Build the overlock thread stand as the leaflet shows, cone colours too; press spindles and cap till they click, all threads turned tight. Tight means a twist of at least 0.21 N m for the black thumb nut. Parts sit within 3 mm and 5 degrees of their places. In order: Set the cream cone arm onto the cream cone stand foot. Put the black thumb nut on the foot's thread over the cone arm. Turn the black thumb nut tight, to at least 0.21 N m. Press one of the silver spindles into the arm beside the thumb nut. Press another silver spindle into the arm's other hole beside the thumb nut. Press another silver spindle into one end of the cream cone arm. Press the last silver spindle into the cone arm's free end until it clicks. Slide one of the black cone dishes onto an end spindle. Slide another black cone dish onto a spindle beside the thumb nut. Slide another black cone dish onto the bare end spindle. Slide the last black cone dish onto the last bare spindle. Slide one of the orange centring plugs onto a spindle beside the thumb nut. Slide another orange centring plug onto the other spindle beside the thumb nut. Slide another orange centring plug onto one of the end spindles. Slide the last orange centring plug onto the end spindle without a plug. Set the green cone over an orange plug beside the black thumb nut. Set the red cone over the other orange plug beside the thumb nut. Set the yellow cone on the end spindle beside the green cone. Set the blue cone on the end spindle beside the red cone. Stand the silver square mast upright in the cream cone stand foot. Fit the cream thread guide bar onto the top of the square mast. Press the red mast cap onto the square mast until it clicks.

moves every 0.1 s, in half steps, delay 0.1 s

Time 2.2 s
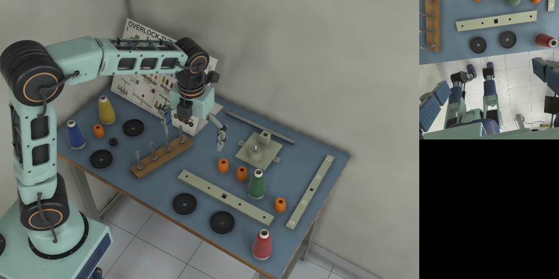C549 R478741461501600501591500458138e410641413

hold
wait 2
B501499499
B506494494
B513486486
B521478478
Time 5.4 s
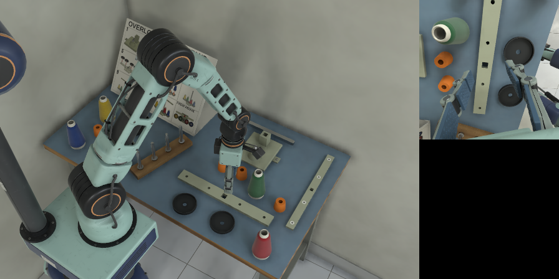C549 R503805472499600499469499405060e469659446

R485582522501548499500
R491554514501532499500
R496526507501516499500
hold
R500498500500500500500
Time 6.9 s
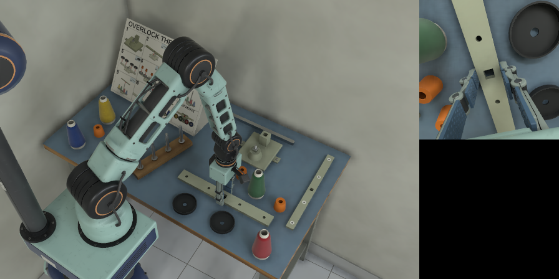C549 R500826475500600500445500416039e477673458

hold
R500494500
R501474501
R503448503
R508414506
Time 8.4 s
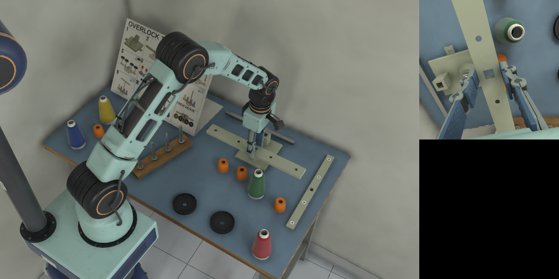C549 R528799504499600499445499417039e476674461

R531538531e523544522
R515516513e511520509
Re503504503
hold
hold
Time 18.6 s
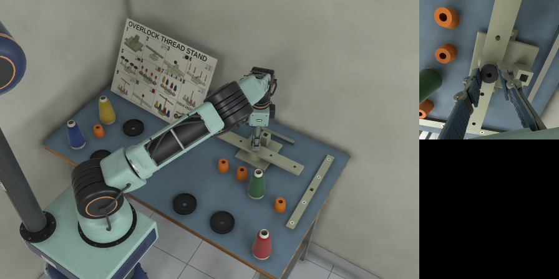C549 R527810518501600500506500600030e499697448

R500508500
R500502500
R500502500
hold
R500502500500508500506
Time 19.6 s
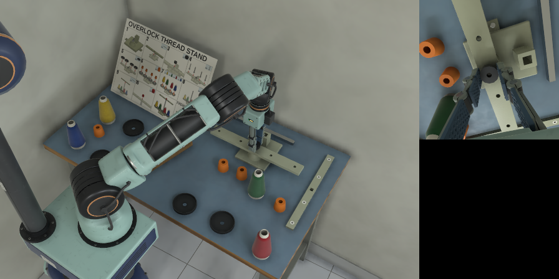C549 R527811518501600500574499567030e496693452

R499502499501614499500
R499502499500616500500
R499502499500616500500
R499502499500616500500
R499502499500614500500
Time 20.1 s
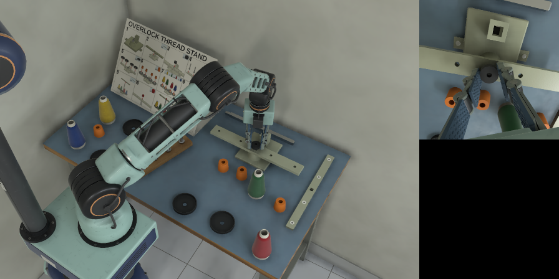C549 R527811518501600501594499467030e489689458

R499502499500614500500
R497502497500616500500e477492525
R497502497500614500500
R497502497500616500500
R497502497500614500500
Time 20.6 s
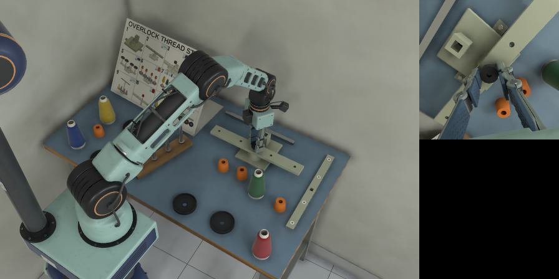C549 R528811518501600500516500401030e483687465

R499502499500612500500e478498523
R497502500500616500500
R497502500500616500500
R499502499500616500500
R499502499501616499500
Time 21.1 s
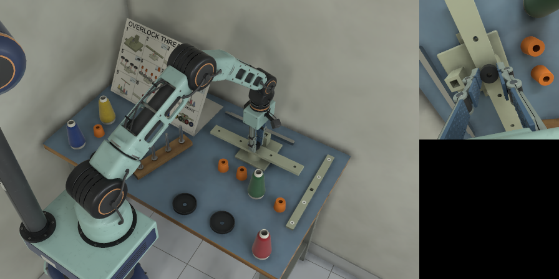C549 R527811518501600500421501438030e476687472

R499502499500614497500
R499502499499606499500
R499502499499566499500
hold
hold
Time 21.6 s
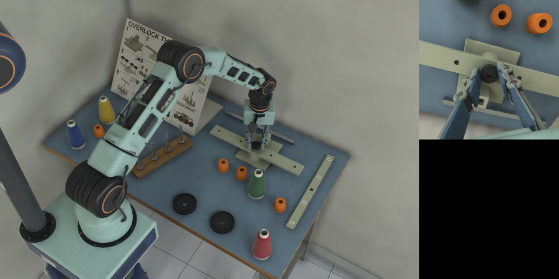C549 R527811518501600500400501506030e471688477

R500500500500500500500
hold
R500500500500500500510
hold
R500500500
hold
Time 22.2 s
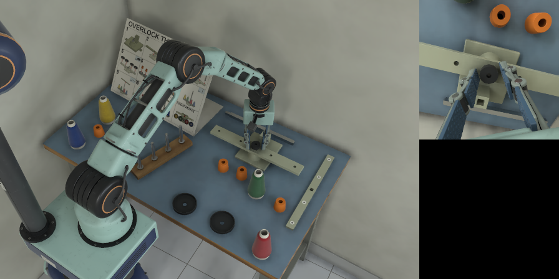C549 R527812518501600500400501507040e471688477

R500500500500492500500
R500500500500452500500e516496485
R500500500500410500500
R501500501499388501500
R500500503499386501500
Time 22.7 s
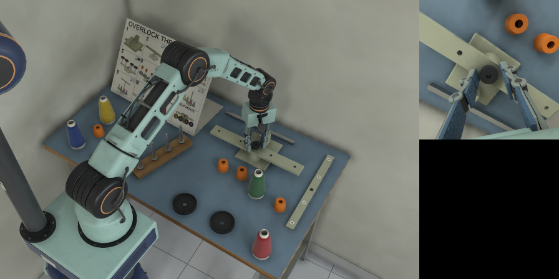C549 R527812518501600500412501452040e475687473

R500500500500386500500
R500498500500386500500
R500500500499386501500
R500502500499386501500e531504469
R500502500499386501500
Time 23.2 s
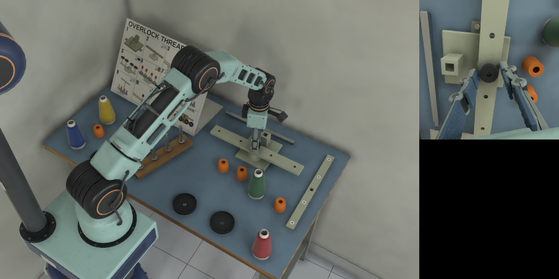C549 R527812518501600500499500400040e482687466

R500500500499384501500
R500500500500386503500
R500500500500388503500
R500498500500384500500
R500500500500386500500
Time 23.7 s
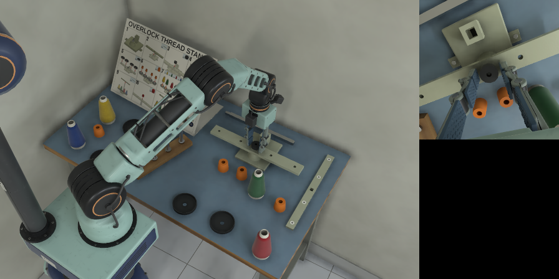C549 R527811518501600500588499452040e488689460

R499500499499388501500
R500500500499384501500e528516471
R500500503500384500500
R500502500500386500500
R500500500499388501500
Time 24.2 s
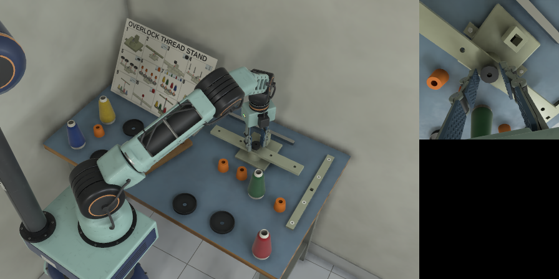C549 R527812518502600500584499554040e495693453

R500500500499384501500
R500500500499384501500
R500500500500394500500
R500502500500434500500
R500502500500474500486
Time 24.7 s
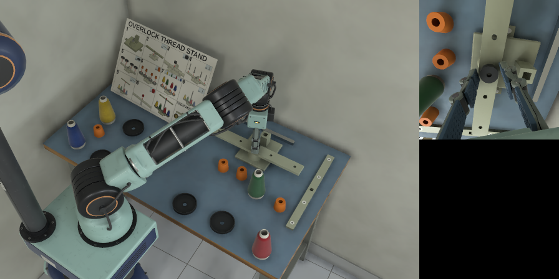C549 R527812518501600500507500600040e499697448

hold
hold
hold
R500500500500510500500
R500500500500550500500e496498504
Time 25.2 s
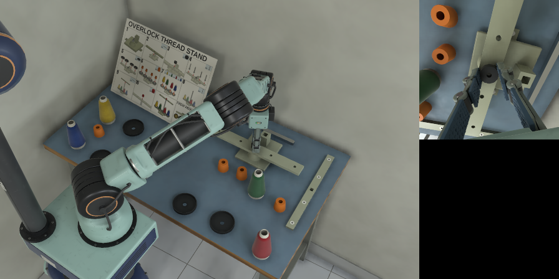C549 R527812518502600500508500600030e499697448

R500500500500594500500
R500500500501616499500
R499500499501620499500
R499500499501620499500
R499500499501622499500
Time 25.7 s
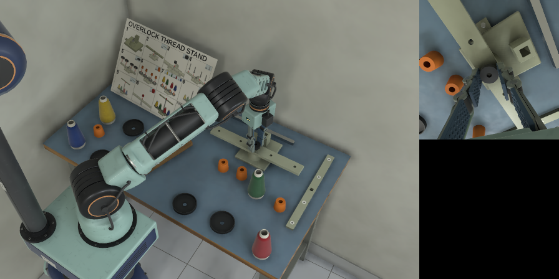C549 R527812518501600500589499546030e494693454

R499500499501620499500e479484522
R499500499501620499500
R499500499499620499500
R499500499499620499500
R499500499500618500500
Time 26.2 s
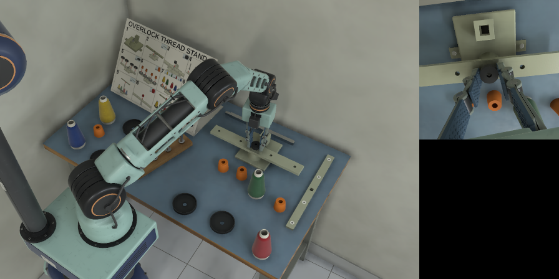C549 R527812518501600500580499440030e488689460

R499500499500618500500
R499500499499618499500e475492526
R499500499499620499500
R499500499500620497500
R499500499500620497500
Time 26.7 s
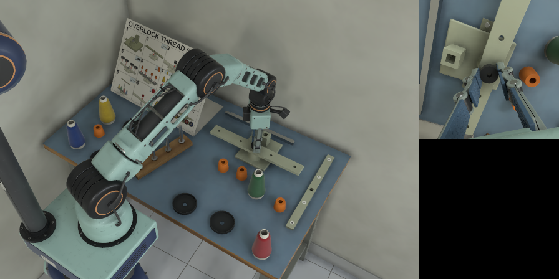C549 R527812518501600500481500402030e481687467

R499500499500618500500
R499500499500618500500
R499500499501620499500
R499500499500622497500e474502525
R499500499499620499500
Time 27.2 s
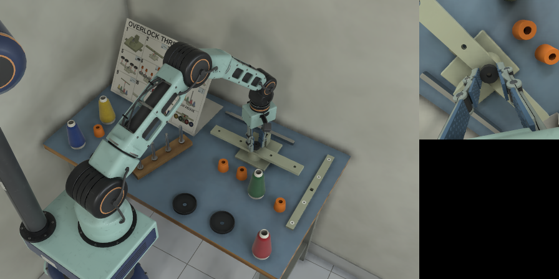C549 R527812518501600500403501475030e474687474

R499500499499618499500
R499500499500620497500
R499500499500610497500
R499498499499572499500
hold
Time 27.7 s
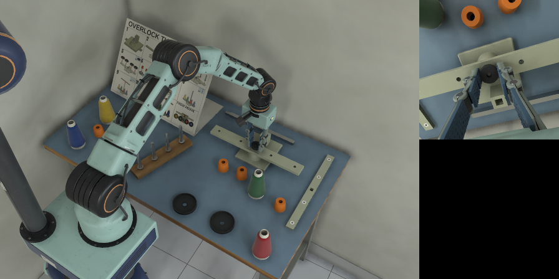C549 R527812518501600500424501565030e467690481

hold
hold
R499498499500500500510
hold
hold
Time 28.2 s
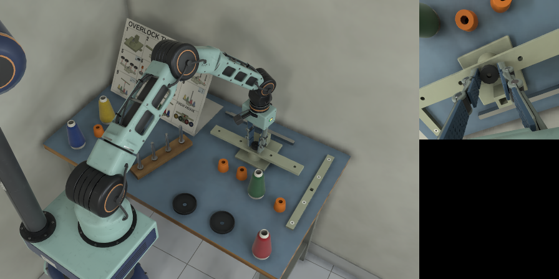C549 R527812518501600500426500567040e467689480

R501502501499498499500
R503502500499472499500
R500500500500428500500
R500498500499396501500
R500500500499382501500
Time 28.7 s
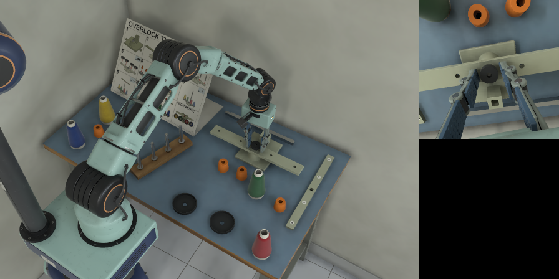C549 R527812518501600500404501527040e469688478

R500500500499382501500
R500500500499382501500e532492467
R500500500501384501500
R500500500501386501500
R500500500499384501500
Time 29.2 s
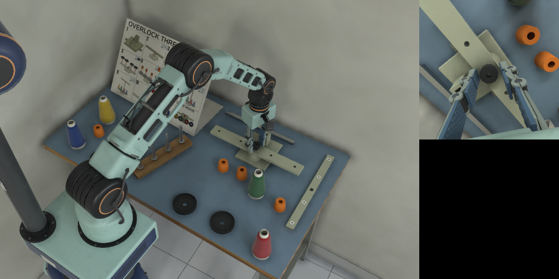C549 R527812518501600500432501426040e477687470

R500500500499384501500
R500500500499386501500
R500500500499384501500
R500500500500384500500
R500500500501384501500
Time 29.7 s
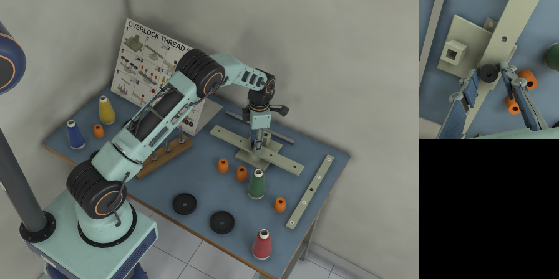C549 R527812518502600500534499406040e484687464

R500500500499382501500
R500500500499384501500
R499500501499384501500e529514470
R500500500499382501500
R500500500499382501500
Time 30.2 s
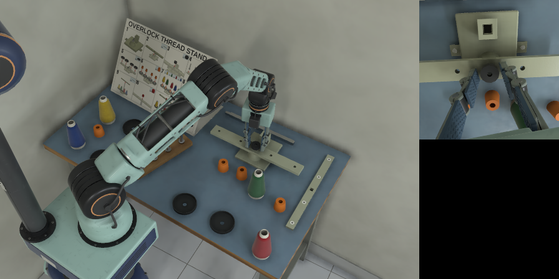C549 R527812518501600500599499486040e491690457

R500500500500382500500
R500502500500384500500
R500500500499384501500
R500500500499382501500
R500500500499384501500e522522474
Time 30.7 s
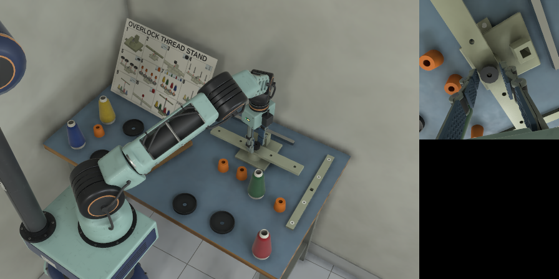C549 R527812518501600500557500582040e496694451

R500500500500412500500
R500502500500454500500
R500502500500488500486
hold
hold
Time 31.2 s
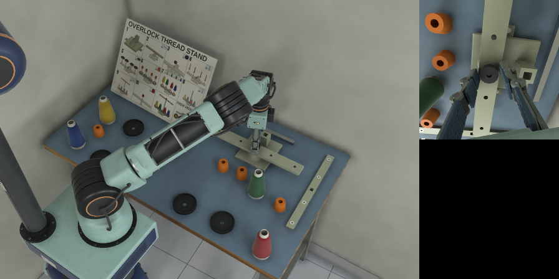C549 R527812518501600500519500598030e499697448

hold
hold
hold
R500500500500528500500
R500500500500574500500
R500500500501606499500
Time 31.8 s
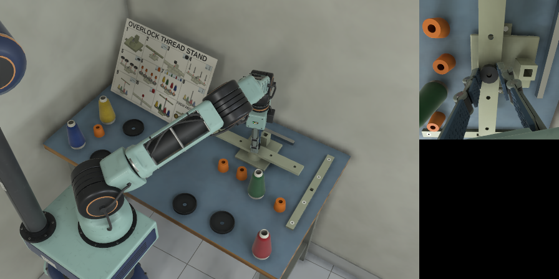C549 R527812518501600500544500590030e498696450

R499500499501618499500
R499500499501618499500
R499500499501622499500e481484521
R499500499501620499500
R499500499500618500500
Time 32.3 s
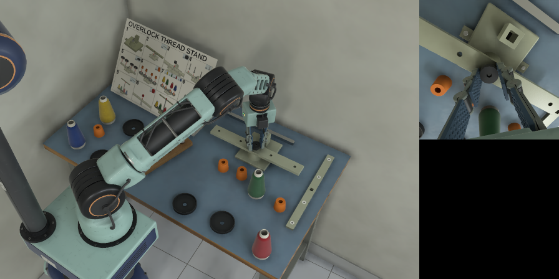C549 R527812518501600500600499501030e492691456

R499500499500618500500
R499500499499618499500
R499500499499620499500
R499500499499620499500
R499500499500620497500
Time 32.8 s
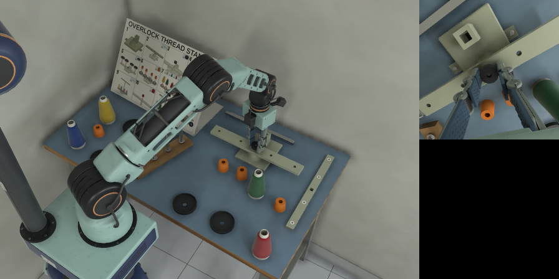C549 R527812518501600500546500411030e485688463

R499500499500620497500e475492523
R499500499500622500500
R499500499500622500500
R499500499499618499500
R499500499499616499500
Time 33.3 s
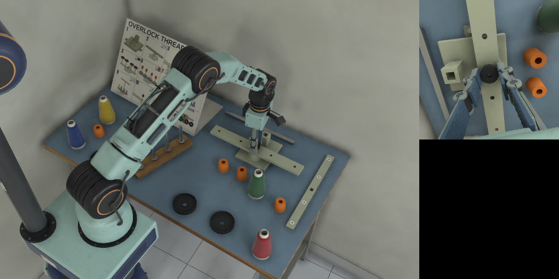C549 R527812518501600500440501420030e478687470

R499500499501618499500
R499500499500620497500
R499500499499620499500
R499500499499620499500
R499500499500620497500e475506523
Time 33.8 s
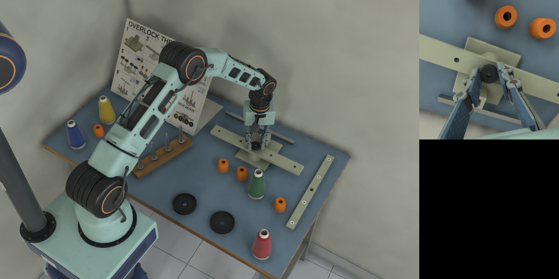C549 R527812518501600500402501518030e470689478

R499500499500620497500
R499500499499594499500e472512526
R499498499499544499500
hold
hold
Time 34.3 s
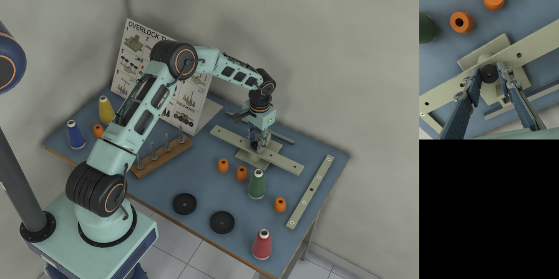C549 R527812518501600500433500574030e466690481

R500498497500498500510
hold
hold
R500500503
R500500503499492499500
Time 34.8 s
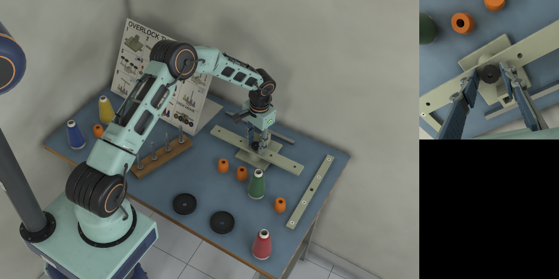C549 R527812518501600500433500574040e466690481

R500500500497450500500
R500500500499406501500
R501500499499386501500
R500500500500384500500
R499502501501380501500
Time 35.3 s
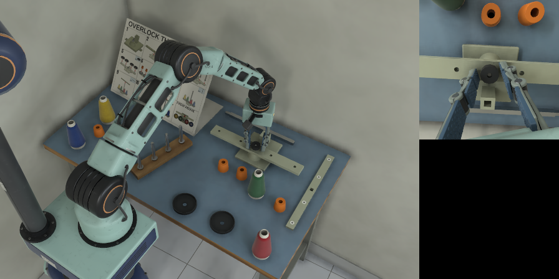C549 R527812518502600500400502504040e470688477

R500500500500380503500
R501500499499384501500
R500500500500384500500
R499500501500380500500
R500500500499382501500
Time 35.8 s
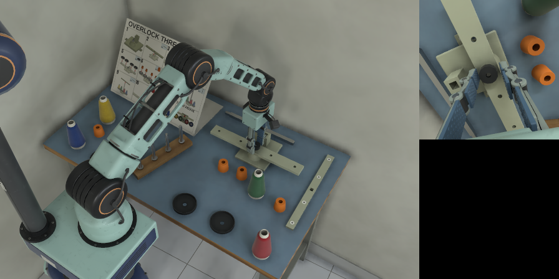C549 R527812518502600500453501412040e477687470

R500500500499384501500
R500500500499382501500e534504469
R500500500499382501500
R500500500499380501500
R500500500499384501500
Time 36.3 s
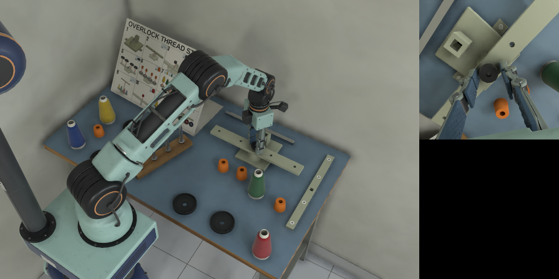C549 R527812518502600500557499418040e485688463

R500500500500380503500
R500500500500382503500
R500500500500382500500
R499500501500382500500
R500500500499382501500
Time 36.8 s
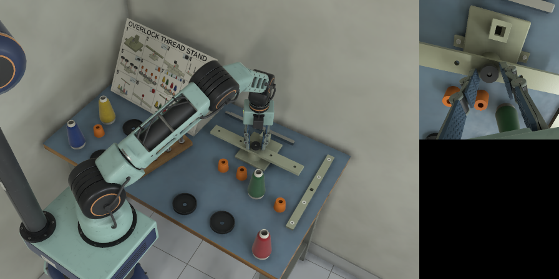C549 R527812518501600500599499515040e492691456

R500500500499382501500e526520473
R500500500500380500500
R500500500500380500500
R500502500499382501500
R500500500499382501500
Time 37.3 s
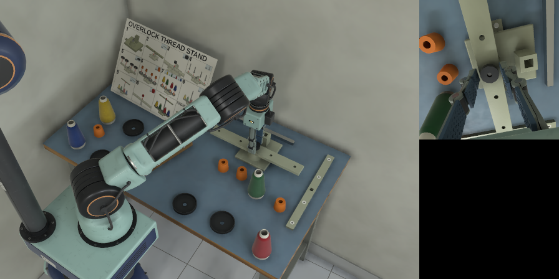C549 R527812518501600500530500595040e498696450

R500500500500390500500
R499500501500430500500
R500502500500476500486
hold
hold
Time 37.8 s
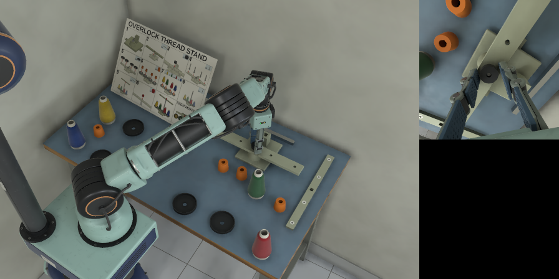C549 R527812518502600500478500598030e500698447

hold
R499500501500508500500
R499500501500550500500e496496504
R499500501500594500500
R499500499500614500500
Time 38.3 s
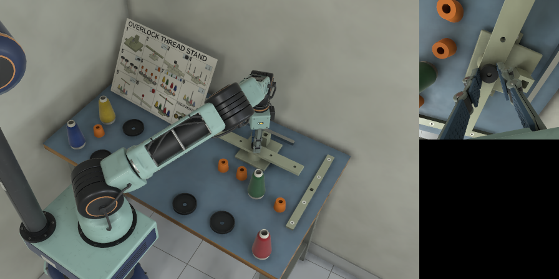C549 R527812518501600500514500599030e499697449

R499500499501616499500
R499500499501618499500
R497500500501618499500
R499500499501618499500
R499500499501620499500e481486521
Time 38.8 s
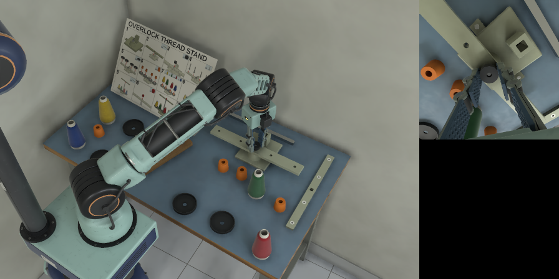C549 R527812518501600500595499532030e493692455

R499500499500618500500
R499500499500620500500
R499500499500618497500
R499500499499618499500
R499500499500620500500
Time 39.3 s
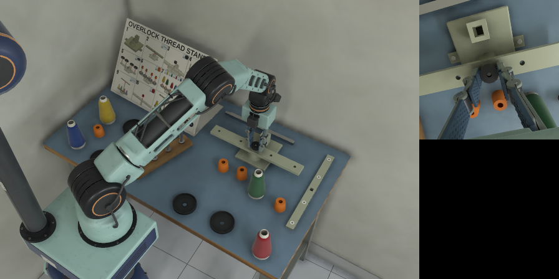C549 R527812518501600500572499430030e487689462

R499500499500620500500
R499500499499620499500
R499500499499618499500e475496523
R499500499500620497500
R499500499501620499500
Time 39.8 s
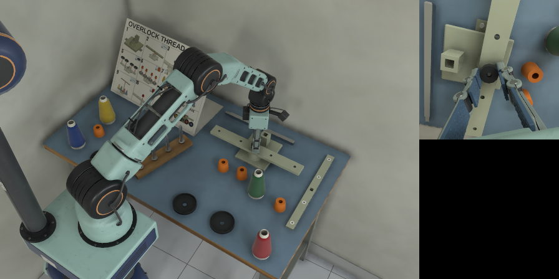C549 R527812518501600500470500405030e480687469

R499500499500620500500
R499500499500620500500
R499500499499620499500
R499498499499618499500
R499498499500616497500
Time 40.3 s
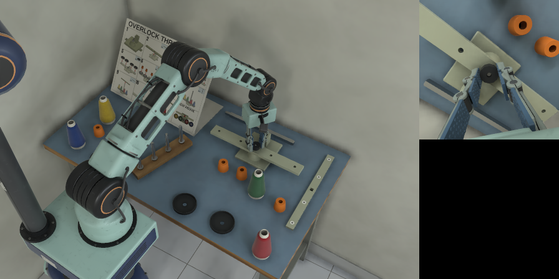C549 R527812519501600500401501485030e472688476

R499498499500618497500
R499498499499620499500e475508523
R499498499499612499500
R499498499499570499500
R499498499499524499500
